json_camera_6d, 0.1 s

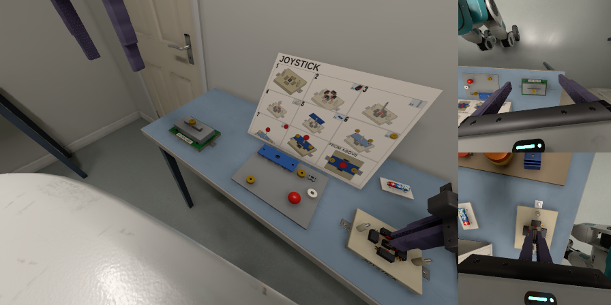R 375 193 345, 0 66 75, -62 59 -52, 9. L -241 -197 327, 0 66 75, -89 -34 30, 128. Base. Camera 445, 0 -66 -75
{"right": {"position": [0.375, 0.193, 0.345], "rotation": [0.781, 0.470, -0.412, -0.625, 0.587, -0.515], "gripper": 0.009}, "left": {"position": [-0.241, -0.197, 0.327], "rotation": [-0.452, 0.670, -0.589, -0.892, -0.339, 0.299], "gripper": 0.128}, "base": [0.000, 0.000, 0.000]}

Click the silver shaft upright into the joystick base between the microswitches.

{"right": {"position": [0.377, 0.201, 0.354], "rotation": [0.780, 0.469, -0.414, -0.625, 0.583, -0.519], "gripper": 0.000}, "left": {"position": [-0.240, -0.197, 0.327], "rotation": [-0.452, 0.669, -0.590, -0.892, -0.339, 0.298], "gripper": 0.128}, "base": [0.000, 0.000, 0.000]}
